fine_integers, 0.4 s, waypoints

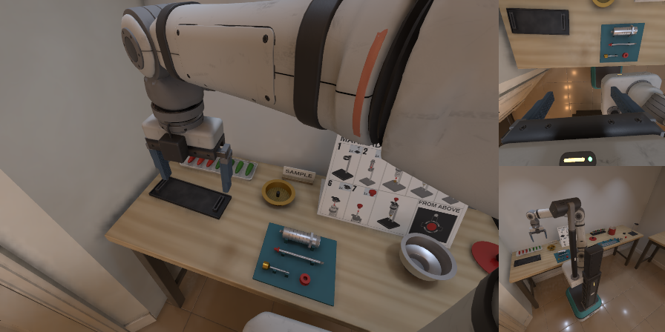R 251 345 398, 0 0 -100, 1 -100 0, 110. Base. Head 16 43. Camera 3 174 693, 70 20 -68, 27 -96 0
25094,34535,39778,31405,193,-46,11000,0,0,0,2737,7495

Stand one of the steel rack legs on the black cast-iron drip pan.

29606,27307,38569,31262,2457,-481,6155,0,0,0,2737,7495
